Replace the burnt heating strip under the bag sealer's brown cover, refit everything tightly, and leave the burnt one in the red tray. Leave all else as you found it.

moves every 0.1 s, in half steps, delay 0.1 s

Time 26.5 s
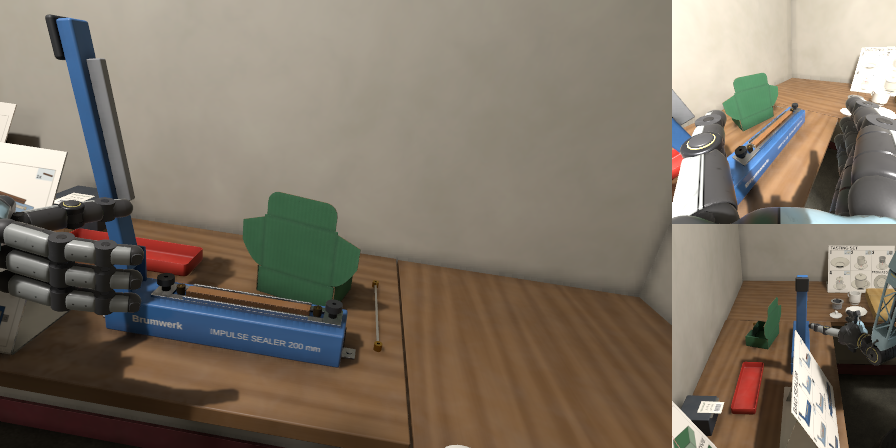C520 R435554373589507546545510411152t500408676i530590678m500590678r470590678e356436328

hold
Ri500503499r500503499
Ri500513494r500513494
R500500500i500520490r500520490
Ri500528482r500528482
Ri500522485r500522485
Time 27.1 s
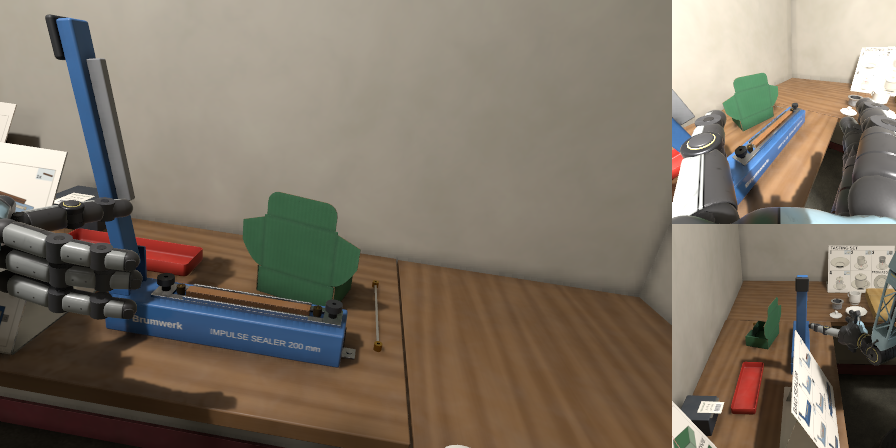C520 R435554373589507546545510411152t500408676i530605671m500590678r470605671e356436328

Ri500515489r500515489
Ri500507494r500507494
hold
Ri500501499r500501499
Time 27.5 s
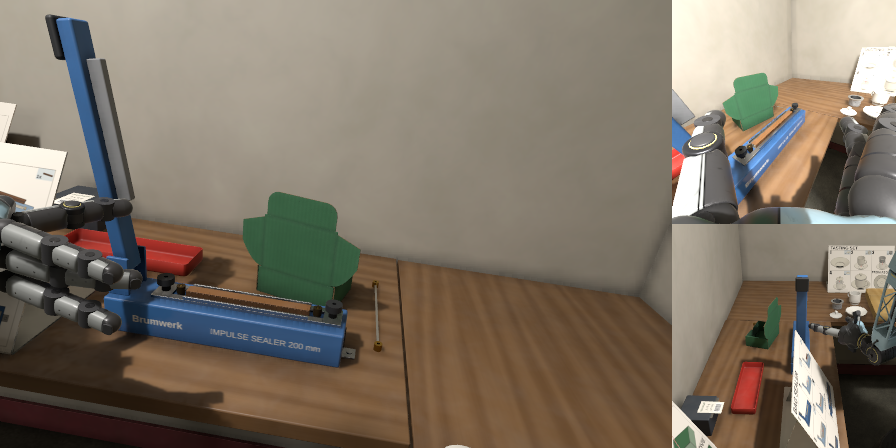C520 R435554373589507546545510411152t500407676i530623659m500590678r470623659e356436328

R507498499500502500500t500504500m500497500
R518496501500504500500t500507500m500493500
R537494501500506500500t500510500m500490500
R555492502500510500500t500511500m500490500
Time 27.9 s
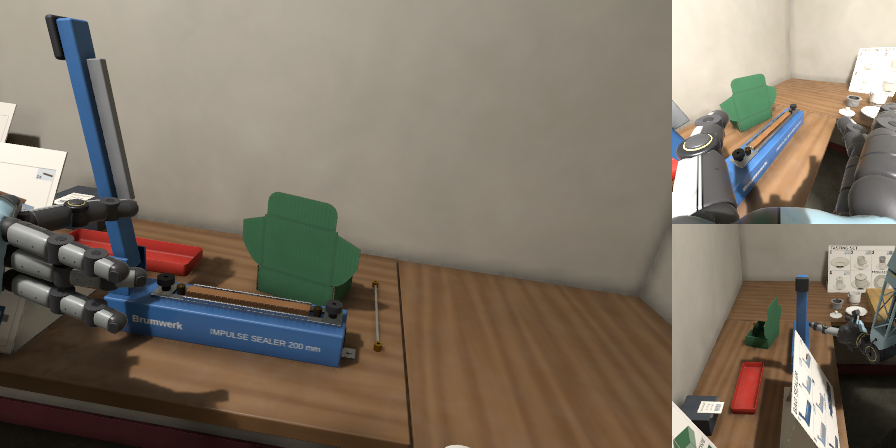C520 R437554373590507544543510410149t500413676i530622659m500585679r470622659e357436328

R572488503500514500500t500510499m500490499
R585486503500516500500t500508499m500489499
R587486502500514500500t500506499m500489499
R577486502500512500500t500506500m500490500
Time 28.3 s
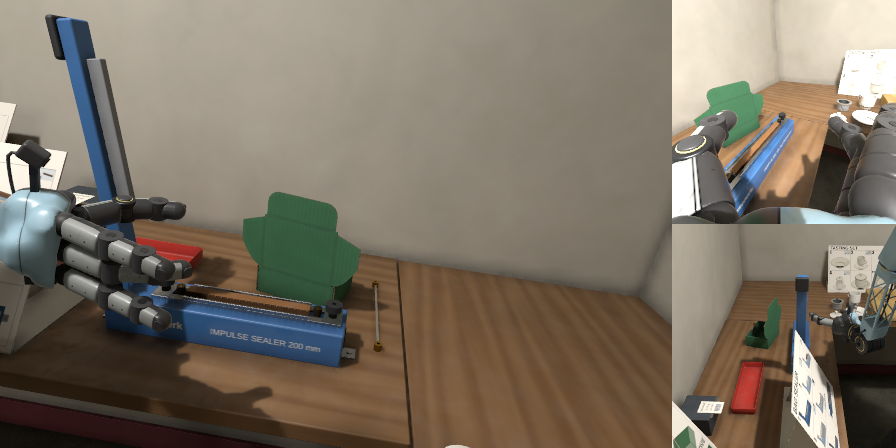C520 R453551374594507535534510406124t500424676i530623659m500571678r470623659e364435331

R558488502501510502500t500507500m500490500
R541492500500508500500t500508500m500489500
R524496498500506500500t500508500m500488500
Rt500509500m500488500
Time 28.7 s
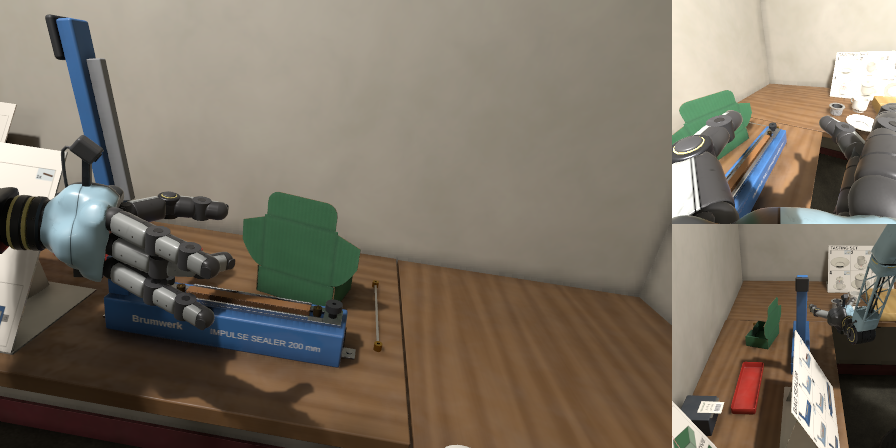C520 R464549374596507528527510404104t500431676i530623659m500559678r470623659e371434333

Rt500509500m500488498
Rt500509500m500488493
Rt500509500m500488488
Rt500509500m500489485
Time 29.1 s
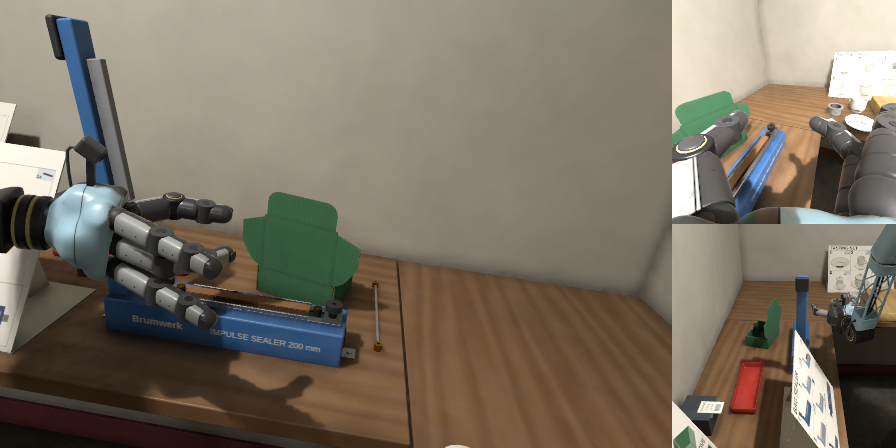C520 R465549374596507527527511404079t500440676i530623659m500543673r470623659e372434334

Rt500509500m500490489
R503500500t500510496m500497494
R504498499503502500500t500511491m500497498
R506498495507504502500t500511486m500497499
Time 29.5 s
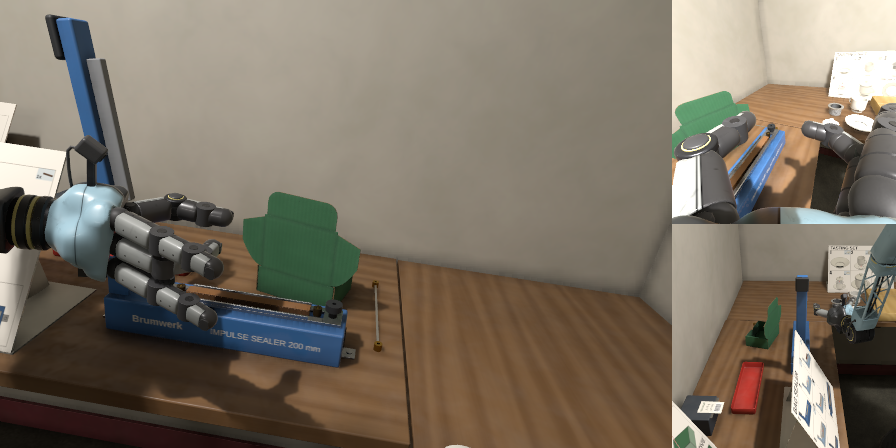C520 R465549374596507527527511404058t500451674i530623659m500533660r470623659e372434334

R508498494510506502500t500511485m500497500
R509498492511506501500t500510489
R511496491513508503500t500507498i500501499m500494498r500501499
R514496489515510503500t500495505i500502498m500499500r500502498
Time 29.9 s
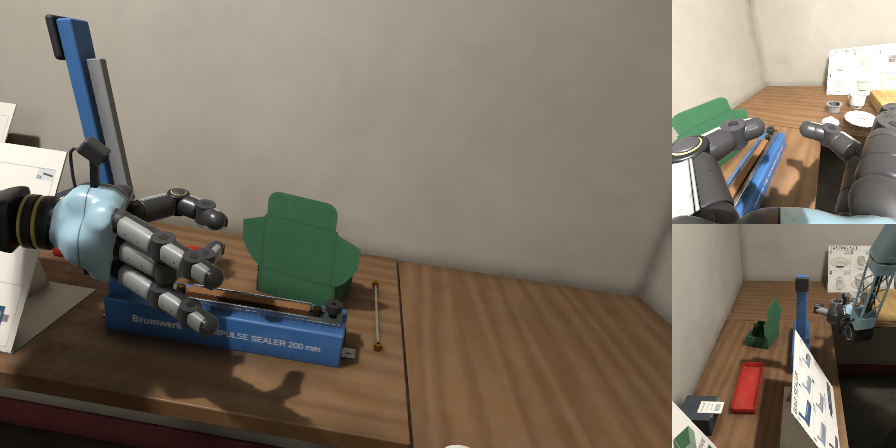C520 R467549372597506524523518404041t500466658i530623659m500530660r470623659e372434334

R517496486517512502500t500497500e498504504
R517496483520514502500t500500498e495508507
R516496485523514502500t500504496e499504506
R519494482525516503500m500501500e504504505
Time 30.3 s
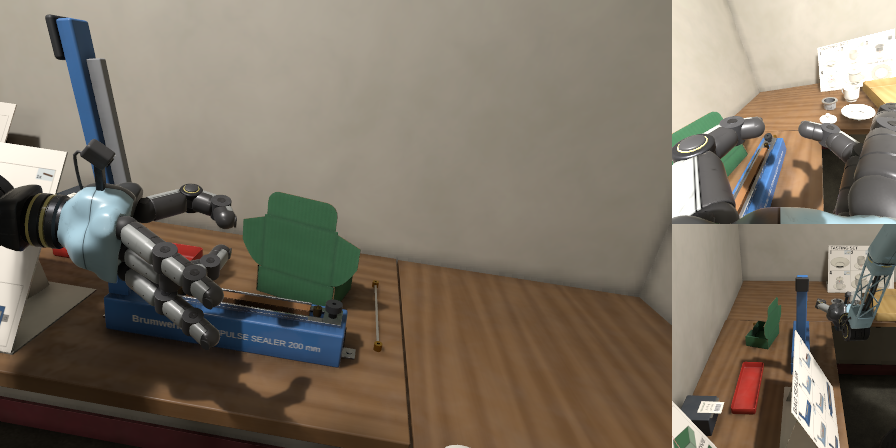C520 R470548369599505516514531406041t500464659i530622660m500528660r470622660e373435335

R521496481527516501500e505504506
R521496478530518502500t500502500i500504496r500504496e505504506
R521496475531520500500e505504506
R521496475533522499500e505504509
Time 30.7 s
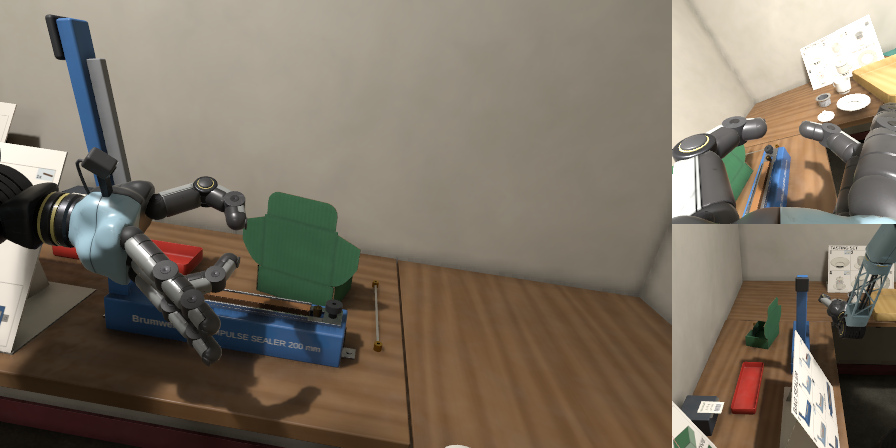C520 R474547365600505505502550414039t500467658i530622659m500529660r470622659e374435336

R520496474536522499500i500504496r500504496e506504508
R521496472537522498500e506504508
R520496471539524497500i500503497r500503497e506506508
R519498469542524497500e506506508
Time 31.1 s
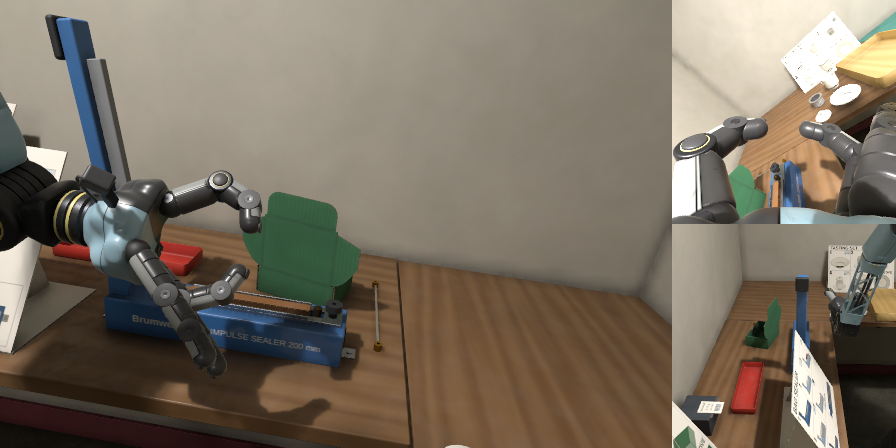C520 R479546359599505491490571430038t500468658i530622660m500529660r470622659e375436337

R519500469545526495500e506504508
R518500468545528492500e508506509
R516500469546528491500e509506508
R515500467548528489500i500503497e509504508
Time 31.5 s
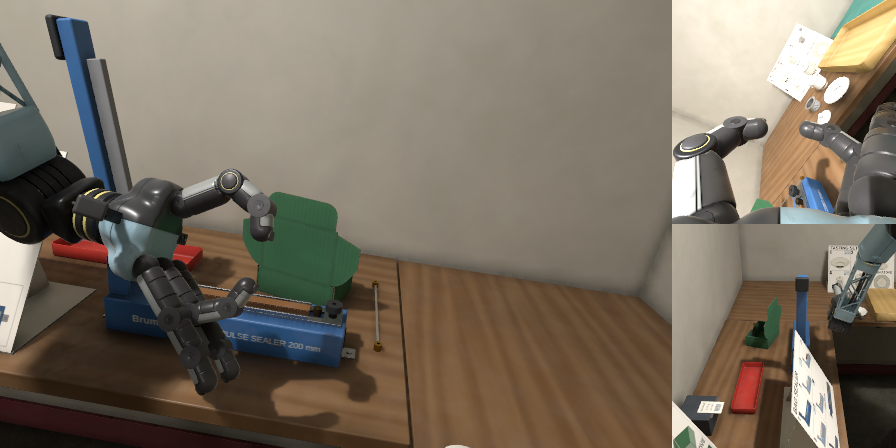C520 R482546352596506474483590460038t500468658i530621660m500529660r470621660e376438339

R512502467550530488500r500503497e509504511
R510504468548530487500
R509508470549532484500i500503497
R506508469550532483500r500503497
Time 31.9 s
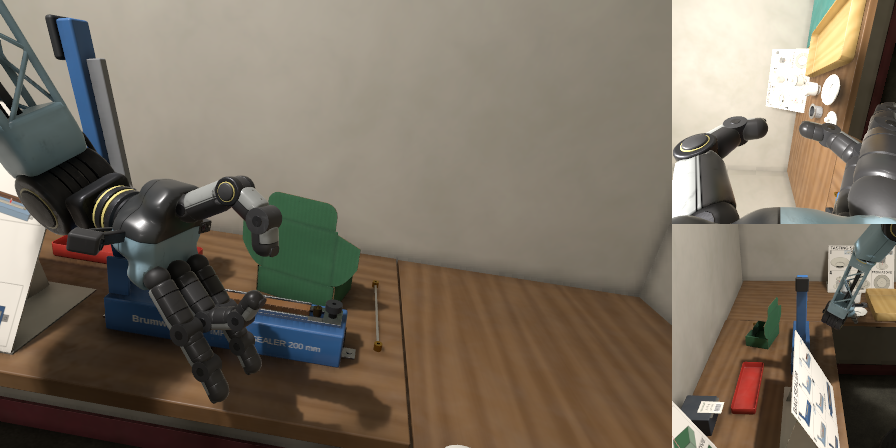C520 R485547345590510457488599497038t500468658i530620661m500529660r470620661e378439341

R506508472553534480500
R503510472552534478500i500503497
R501514476551536477500r500503497
R501514479551538474500i500503497
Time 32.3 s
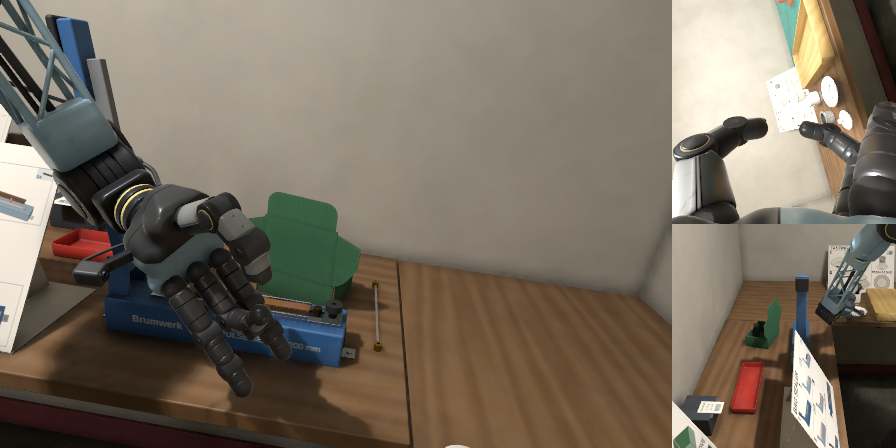C520 R485549338579516442507593536038t500468658i530618663m500529660r470619662e380440343

R499514483551538471500i500503497r500503497
R497516484551538471500i500503497r500507494
R496518488550540470500
R497518490549542468500i500505496e519504508
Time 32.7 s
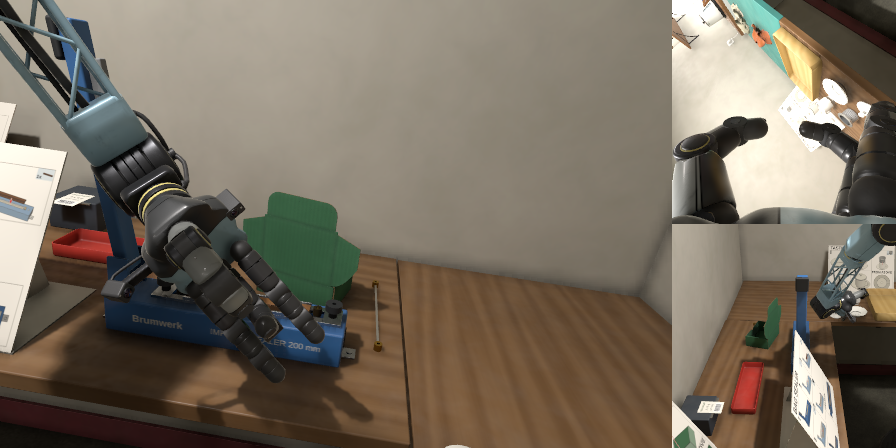C520 R484553335566526429538570561038t500468658i530616665m500529660r470620661e382442345

R496520495548542467500i500506495r500503497e521504506
R496520498548544467500e518504506
R497520503546544465500i500505496e515506509
R495522507544546465500i500505496e515506509
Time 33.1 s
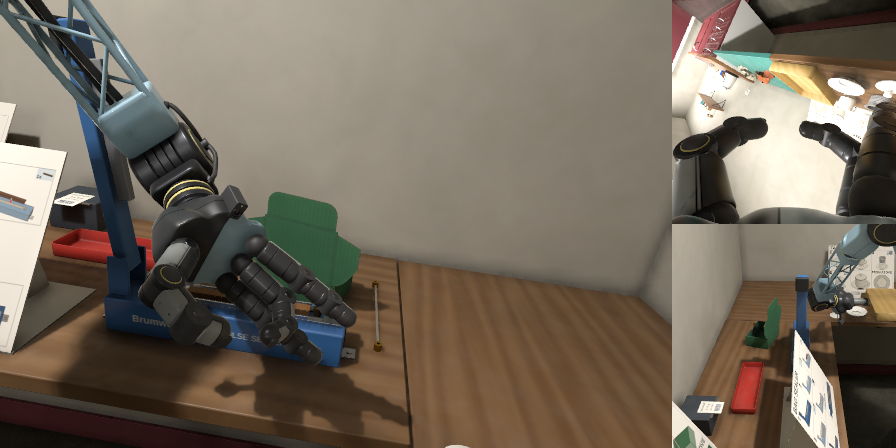C520 R483557333550538422571534562038t500468658i530618663m500529660r470624657e385443347

R496522511544546465500e516506507
R497520515541548464500i500504496e516504507
R499520518541548464500e516504507
R499520521538548464500i500502498e515506506
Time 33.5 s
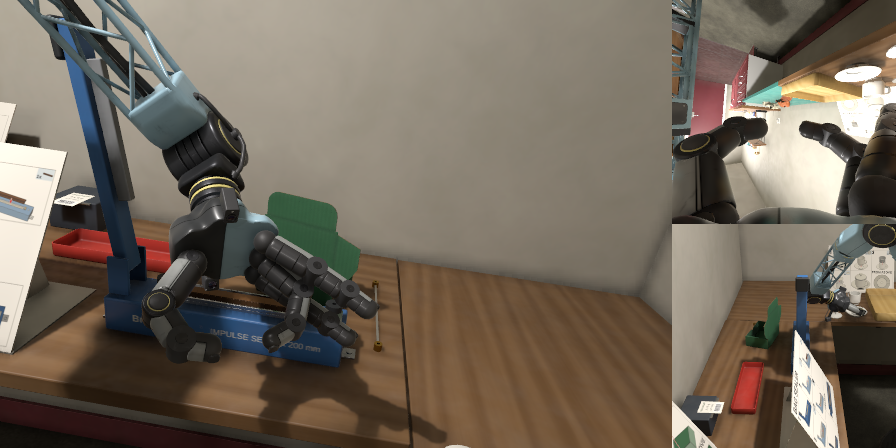C520 R482562336535550421592495538038t500468658i530623659m500529660r470625657e388445349

R500520526536550465500e515506506
R503518529536550465500e515506506
R505518532535550467500e515504506
R505516535533550468500e515504506
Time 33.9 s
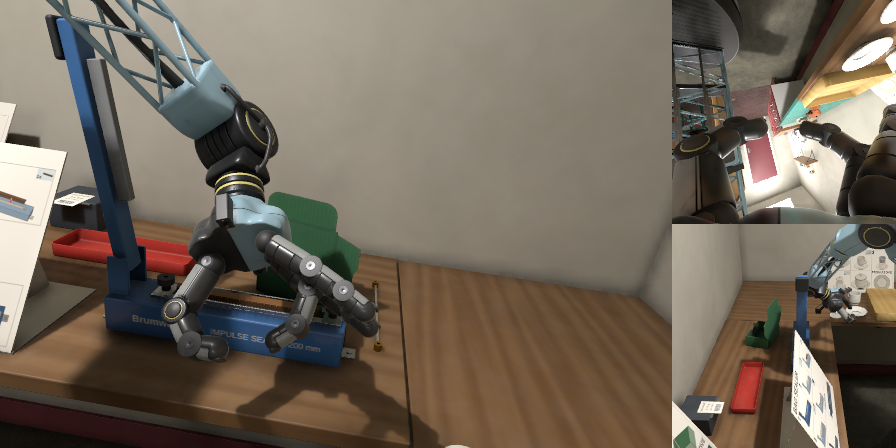C520 R482566342522564426594465498038t500468658i530625657m500529660r470625657e391447351

R507514538532552469500e515504506
R510512538530552470500e515504506
R511510540529550472500e515504506
R513510541527550473500e514504504
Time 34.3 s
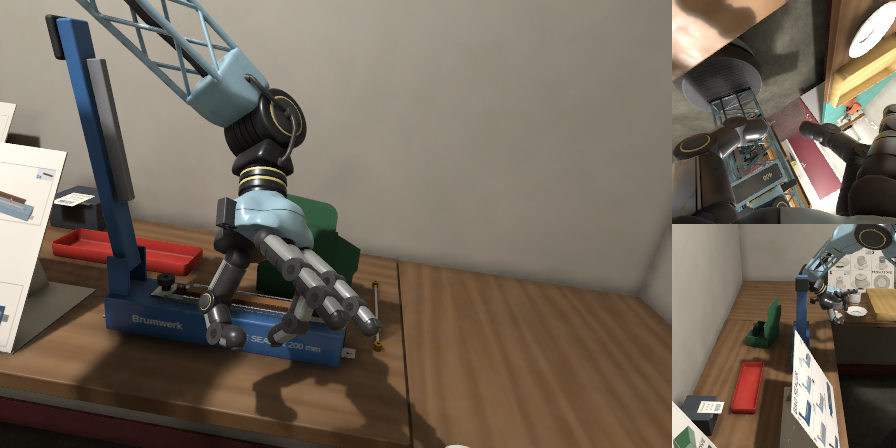C520 R483569350511575435575451456038t500468658i530625657m500529660r470625657e393448353

R514508546527550476500e514504504
R515506544525550477500e514504504
R518502545525548477500e513502503
R518502545524548478500e513502503
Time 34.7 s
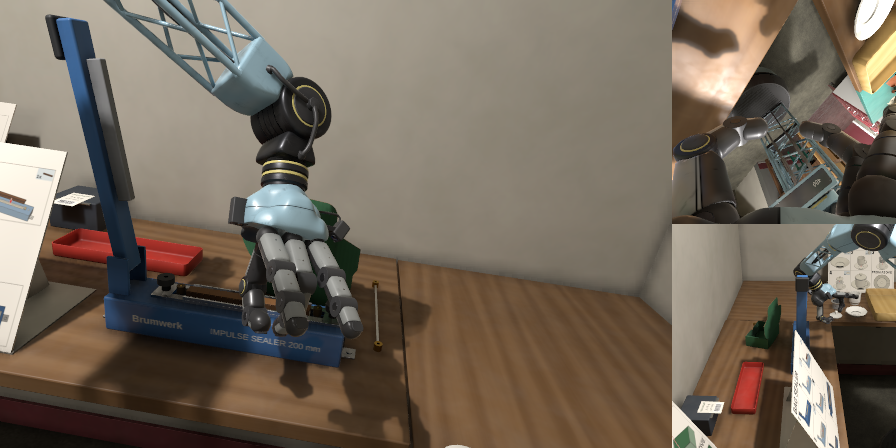C520 R486571360504585447543451424038t500468658i530625657m500529660r470625657e396450354

R518500545523546481500
R521498545522546482500
R521496542521544485500
R520496543520542486500
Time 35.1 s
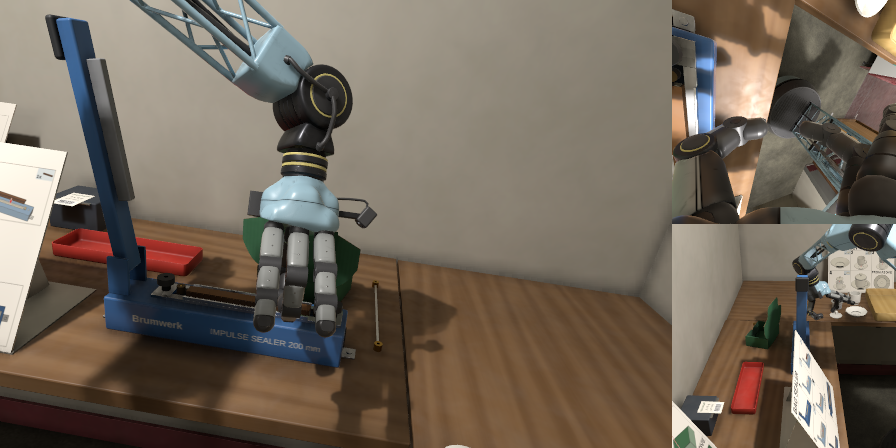C520 R490571370501592461507461408038t500468658i530625657m500529660r470625657e398451355

R521494542518542488500
R523494541518540488500
R521492539518538491500
R519490536517536492500
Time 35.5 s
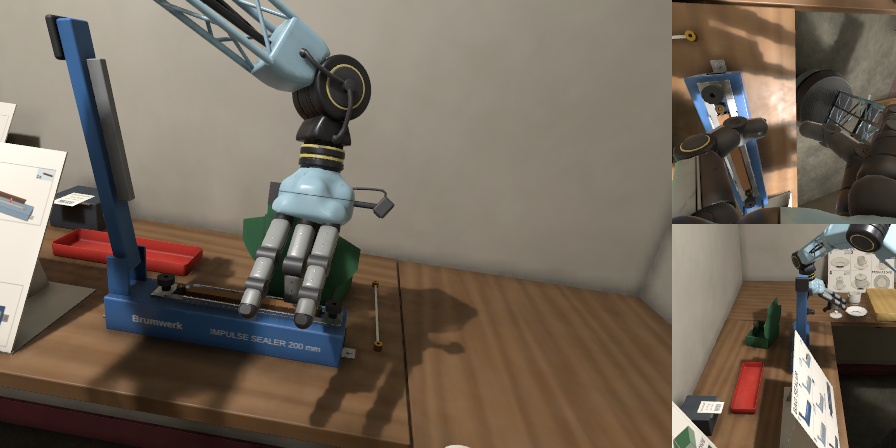C520 R494570379499596473476474407038t500468658i530625657m500529660r470625657e400452356

R521490535515534493500
R519492533515530493500
R518490529515528493500
R517488527513528494500
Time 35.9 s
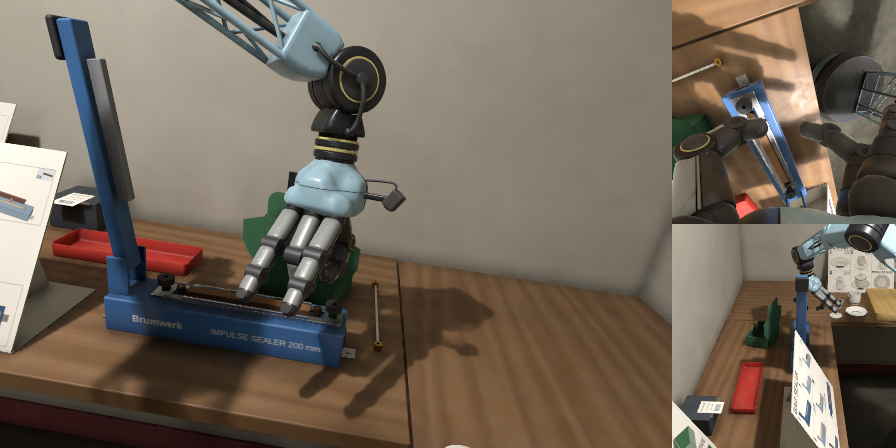C520 R498568386499599484453485413038t500468658i530625657m500529660r470625657e402453357

R517490527513526497500
R516492526512524498500
R515492521510520497500
R511490520509518498500
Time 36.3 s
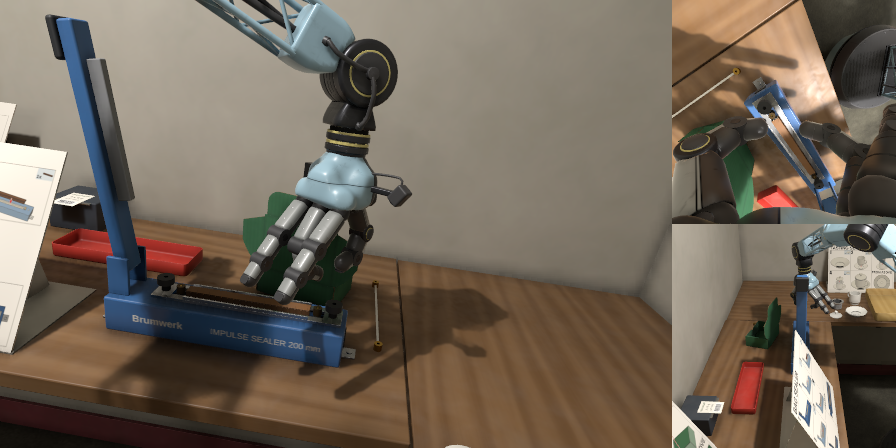C520 R502566392499600492437493423038t500468658i530625657m500529660r470625657e404453357

R511492517507516499500
R510494515507514499500
R507494512506512498500e497504503
R505494509504508499500e497504503
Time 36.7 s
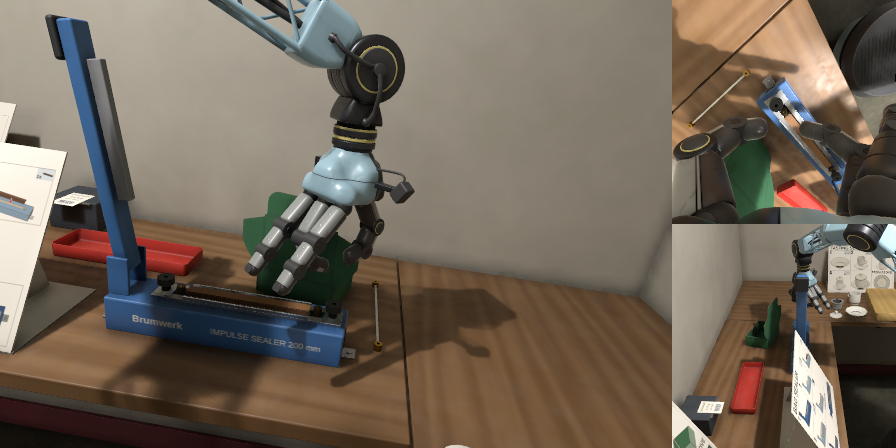C520 R504564396499600498429498430038t500468658i530625657m500529660r470625657e405454357

R505496506504506499500
R505498503
R501498502502502499500
R500500503500502500500
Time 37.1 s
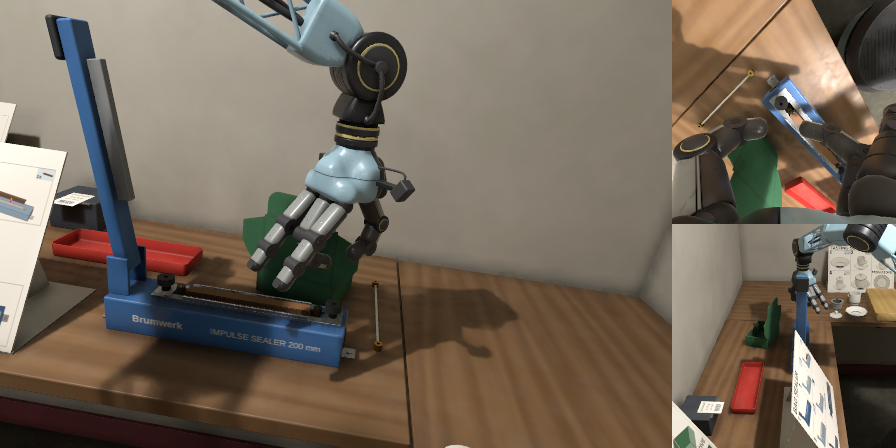C520 R505564397500600500426500433038t500468658i530625657m500529660r470625657e405454358

R500500500
hold
hold
R506500501500494500500t500503500m500497500
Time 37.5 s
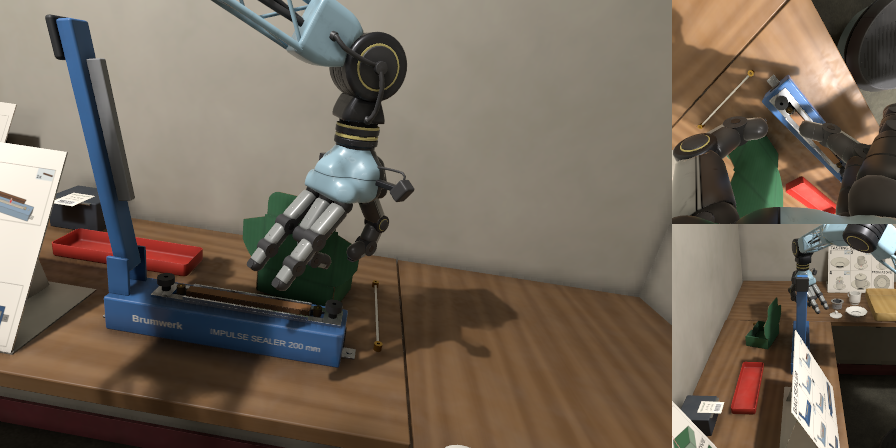C520 R505564397500600500425500434038t500468658i530625657m500529660r470625657e405454358

R511502501501490502500t500507500m500494500
R518504501501484504500t500510500m500491500
R526506500501476504500t500509500m500495500
R532508502501470504500t500502500m500495500
